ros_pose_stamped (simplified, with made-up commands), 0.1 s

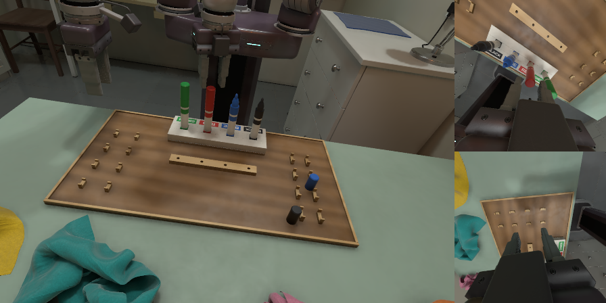R 478 -243 190, 1 -1 -100, -99 -13 0, 45. L 377 -17 187, 0 0 -100, 42 -91 0, 36. Base. Camera 941 51 465, -75 -1 -66, -12 99 12
right_pose: {position: {x: 0.4780, y: -0.2429, z: 0.1900}, orientation: {x: 0.752, y: -0.659, z: 0.004, w: 0.000}}
right_gripper: {position: 0.0445}
left_pose: {position: {x: 0.3773, y: -0.0175, z: 0.1874}, orientation: {x: -0.977, y: -0.215, z: -0.001, w: 0.001}}
left_gripper: {position: 0.0359}
base: {forward: 0.0000, left: 0.0000, turn_left: 0.000}

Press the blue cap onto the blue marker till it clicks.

right_pose: {position: {x: 0.4779, y: -0.2427, z: 0.1900}, orientation: {x: 0.752, y: -0.659, z: 0.004, w: 0.000}}
left_pose: {position: {x: 0.3875, y: 0.0068, z: 0.2174}, orientation: {x: -0.978, y: -0.211, z: 0.000, w: 0.002}}
left_gripper: {position: 0.0429}
base: {forward: -0.0001, left: 0.0002, turn_left: 0.000}
